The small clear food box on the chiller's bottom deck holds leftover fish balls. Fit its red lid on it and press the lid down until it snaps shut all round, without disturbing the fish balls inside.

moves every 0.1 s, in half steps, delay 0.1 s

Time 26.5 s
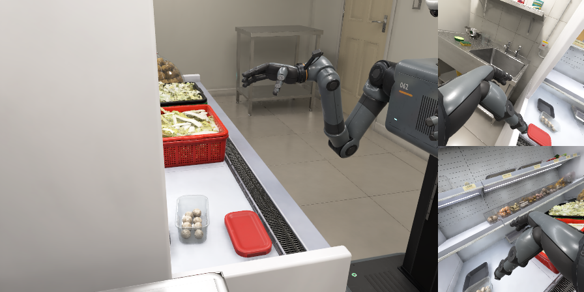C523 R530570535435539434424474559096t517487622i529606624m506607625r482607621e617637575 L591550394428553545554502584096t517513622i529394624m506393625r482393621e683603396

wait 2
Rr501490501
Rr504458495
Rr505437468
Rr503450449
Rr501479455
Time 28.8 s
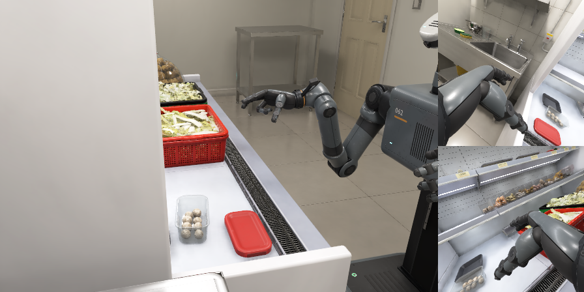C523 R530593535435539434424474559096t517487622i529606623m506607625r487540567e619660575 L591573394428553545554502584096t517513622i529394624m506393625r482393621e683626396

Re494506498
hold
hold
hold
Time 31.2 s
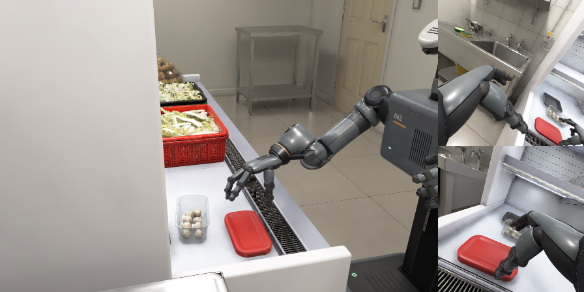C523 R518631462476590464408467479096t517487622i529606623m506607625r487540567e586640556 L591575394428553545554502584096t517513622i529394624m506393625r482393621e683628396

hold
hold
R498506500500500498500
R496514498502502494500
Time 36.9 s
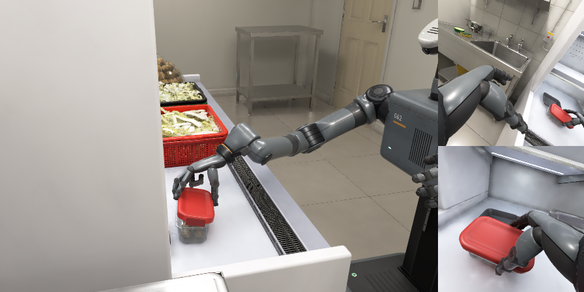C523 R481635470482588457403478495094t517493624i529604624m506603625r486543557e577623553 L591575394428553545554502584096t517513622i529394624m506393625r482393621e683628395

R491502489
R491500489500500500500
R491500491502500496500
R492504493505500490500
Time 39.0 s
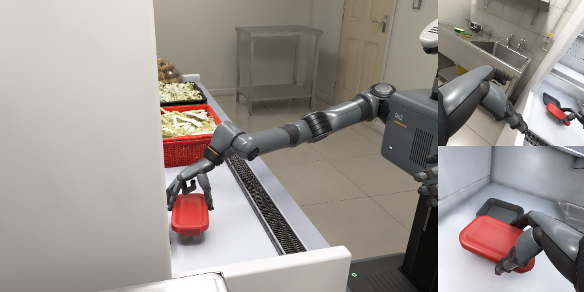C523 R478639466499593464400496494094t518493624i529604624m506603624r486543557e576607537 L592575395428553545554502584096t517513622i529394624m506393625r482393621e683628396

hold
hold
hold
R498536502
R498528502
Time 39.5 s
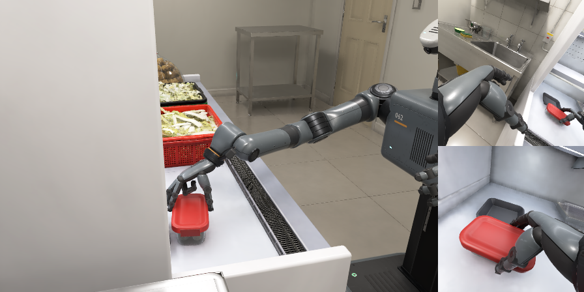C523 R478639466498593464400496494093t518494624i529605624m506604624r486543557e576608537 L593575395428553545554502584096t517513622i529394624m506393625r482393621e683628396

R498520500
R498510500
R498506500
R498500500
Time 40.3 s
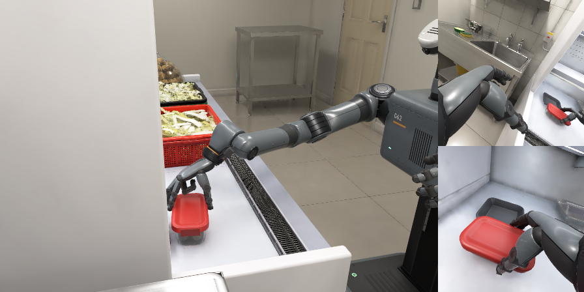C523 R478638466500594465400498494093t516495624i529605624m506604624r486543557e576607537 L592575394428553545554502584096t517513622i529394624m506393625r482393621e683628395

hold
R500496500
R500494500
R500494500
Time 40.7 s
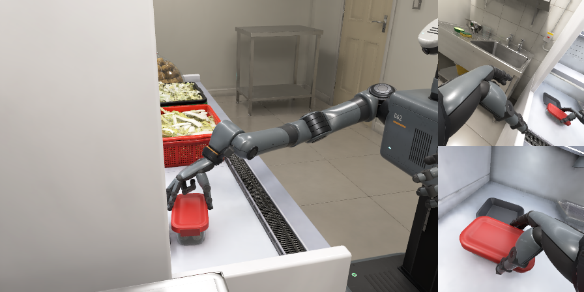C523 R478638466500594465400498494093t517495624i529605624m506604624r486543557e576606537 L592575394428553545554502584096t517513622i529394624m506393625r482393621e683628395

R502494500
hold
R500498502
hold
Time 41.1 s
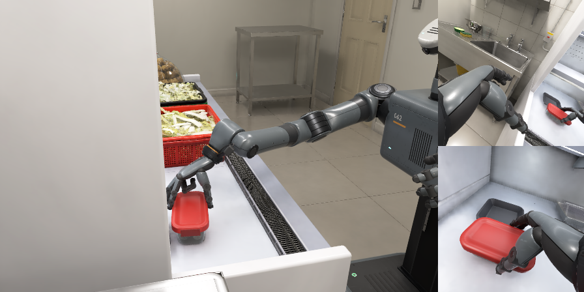C523 R478637466500594465400498494093t517495624i529605624m506604624r486543557e576606537 L592575394428553545554502584096t517513622i529394624m506393625r482393621e683628396

hold
Rt505538501
hold
R500500500
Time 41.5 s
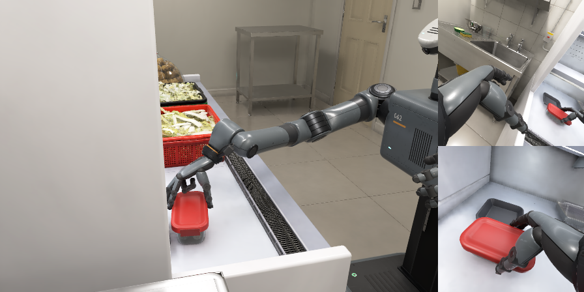C523 R478637466500594465400498494093t518495624i529605624m506604625r486543557e576606537 L592575394428553545554502584096t517513622i529394624m506393625r482393621e683628396

R500504500
R502506500t501519503i499489503m500490501
R502506500t499500500i500499500m500500501
Rt500499500i500501500m500501500
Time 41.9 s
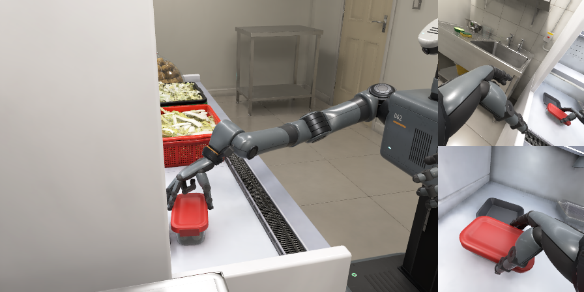C523 R478638466500594465400498494095t519493624i529605624m506604625r486543557e576606537 L592575394428553545554502584096t517513622i529394624m506393625r482393621e683628396

Ri500501500m500501500
Rt501500500i500501500m500502500
Rt500499500i500501500
R500496500t500498499i500502499
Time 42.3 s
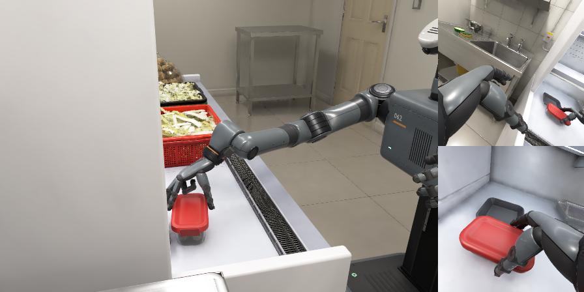C523 R478638466500594465400498494096t519491623i529607623m506607625r486543557e576607537 L592575394428553545554502584096t517513622i529394624m506393625r482393621e683628396

R500490500
R500478500500502502500
R500462502500502504500t500499500i500502500r500499502
R504448504500502504500t499499500i500501500r500499505
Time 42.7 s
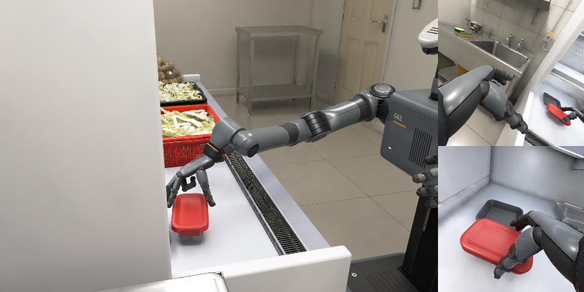C523 R478635466499594465400497495096t518489622i529607623m506607625r486543557e576606537 L592575394428553545554502584096t517513622i529394624m506393625r482393621e683628396

R509438509500504506500r500499505
R523434518501506508500i500499501r500499506e487512543
R540434535501506512500t499499500r500499505
R555444550501508514500r500499504
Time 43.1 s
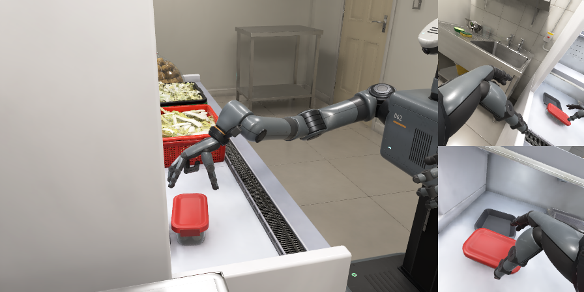C523 R481621469492594466400491499096t518488622i529607623m506607625r487541564e574607543 L592575394428553545554502584096t517513622i529394624m506393625r482393621e683628396

R562456558501510514500
R562464556501508512500
R557470552501506510500 L500500500
R547474543499506508500
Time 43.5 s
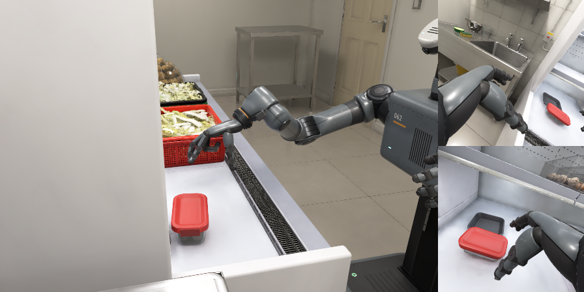C523 R495610483478592467402479506096t517487622i529604624m506607625r487540566e574620561 L592575394428553545554502584096t517513622i529394624m506393625r482393621e683628396

R540480535500506506500
R528486526502504504500
R519490517502502504500
R509494511
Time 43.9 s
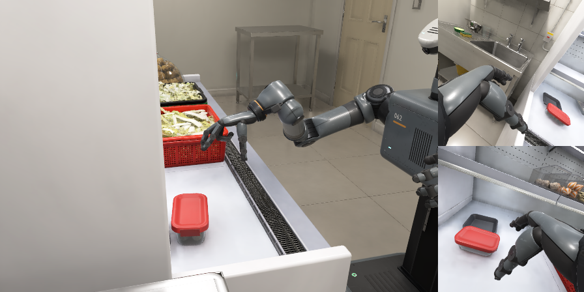C523 R501606489473591468404475509096t517487622i529604624m506607625r487540566e575623565 L592575394428553545554502584096t517513622i529394624m506393625r482393621e683628396

R504498504
hold
hold
hold
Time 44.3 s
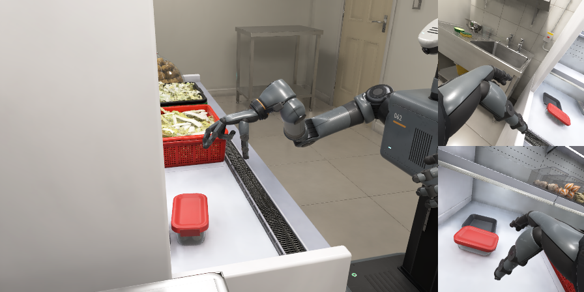C523 R502606489473591468404474509096t517487622i529604624m506607625r487540566e575623566 L592575394428553545554502584096t517513622i529394624m506393625r482393621e683628396

hold
hold
hold
hold
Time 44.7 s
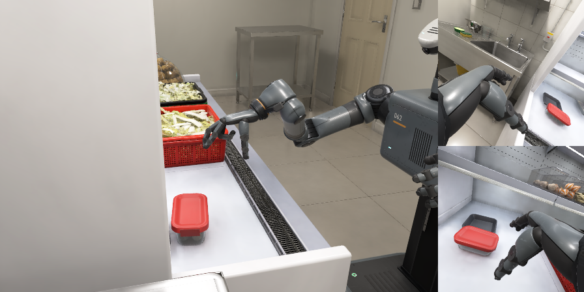C523 R502606489473591468404474509096t517487622i529604624m506607625r487540566e575623566 L592575394428553545554502584096t517513622i529394624m506393625r482393621e683628396

hold
hold
hold
hold
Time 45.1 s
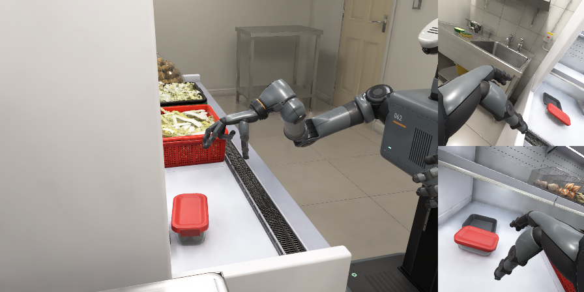C523 R502606489473591468404474509096t517487622i529604624m506607625r487540566e575623566 L592575394428553545554502584096t517513622i529394624m506393625r482393621e683628396

done
